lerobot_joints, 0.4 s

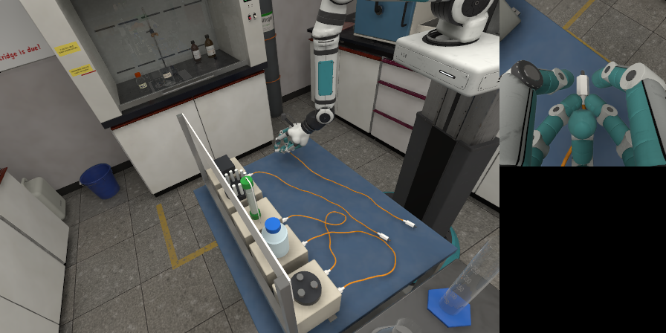R joints 12 67 113 14 -46 155, 595 -153 68, 65 -31 -70, -75 -11 -65, 24, tips 0 -28 146, 27 -9 147, 5 10 148, 12 -17 93, -9 -1 147. Torso joints 928. Base. Camera 799 718 775, -4 -75 -66, -96 20 -18
{"j1.pos": 11.7, "j2.pos": 66.7, "j3.pos": 113.4, "j4.pos": 13.6, "j5.pos": -46.1, "j6.pos": 155.2, "grip.pos": 15, "thumb_x.pos": 0.0, "thumb_y.pos": -28.4, "thumb_z.pos": 146.4, "index_x.pos": 27.2, "index_y.pos": -8.6, "index_z.pos": 146.9, "middle_x.pos": 4.8, "middle_y.pos": 9.6, "middle_z.pos": 148.0, "ring_x.pos": 12.1, "ring_y.pos": -16.9, "ring_z.pos": 93.1, "little_x.pos": -9.1, "little_y.pos": -1.4, "little_z.pos": 147.1, "t1.pos": 927.6, "forward.pos": 0.0, "left.pos": 0.0, "turn_left.pos": 0.0}

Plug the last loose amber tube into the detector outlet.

{"j1.pos": 16.6, "j2.pos": 69.1, "j3.pos": 106.0, "j4.pos": -9.3, "j5.pos": -43.7, "j6.pos": 157.0, "grip.pos": 14, "thumb_x.pos": 0.0, "thumb_y.pos": -28.0, "thumb_z.pos": 146.3, "index_x.pos": 27.2, "index_y.pos": -8.5, "index_z.pos": 146.9, "middle_x.pos": 0.4, "middle_y.pos": 6.3, "middle_z.pos": 145.4, "ring_x.pos": 11.7, "ring_y.pos": -16.7, "ring_z.pos": 93.4, "little_x.pos": -3.1, "little_y.pos": 2.0, "little_z.pos": 143.4, "t1.pos": 927.6, "forward.pos": 0.0, "left.pos": 0.0, "turn_left.pos": 0.0}
